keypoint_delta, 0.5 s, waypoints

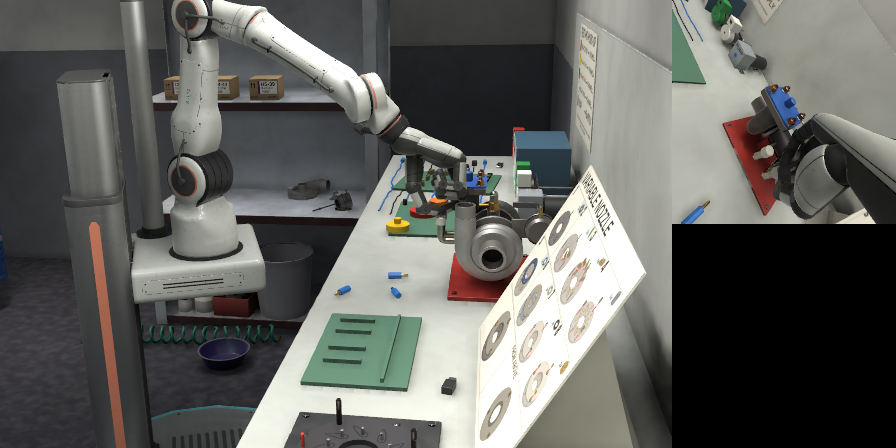R 201 489 1597, 12 96 -24, 97 -5 25, 0, tips 25 60 154, 29 75 155, 9 62 98, -14 57 88, -30 57 79. Base. Camera 1450, -1 30 95, 100 3 0

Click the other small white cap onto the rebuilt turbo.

R500516500500500500500500500t502513493i501489494m500500492r500502492l500502494 B500500500
